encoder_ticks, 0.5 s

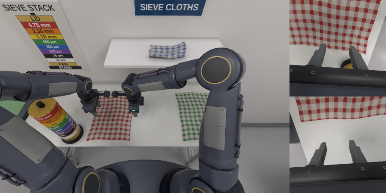R joints -25 48 17 97 -40 55 -24, 421 50 145, 7 -1 -100, 100 0 7, 49. L joints 8 22 5 114 -32 43 -72, 421 259 144, 7 0 -100, -100 0 -7, 52. Torso joints 541. Base. Head 0 52. Camera 47 1 748, 61 0 -79, 0 -100 0
1763,2590,2246,3147,1597,2669,1772,49,2144,2299,2101,3340,1685,2540,1232,52,541,0,0,2048,2049,2640

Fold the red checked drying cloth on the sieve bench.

1768,2778,2227,2990,1592,2651,1739,49,2216,2469,2071,3224,1665,2497,1170,52,541,0,0,2048,2048,2640
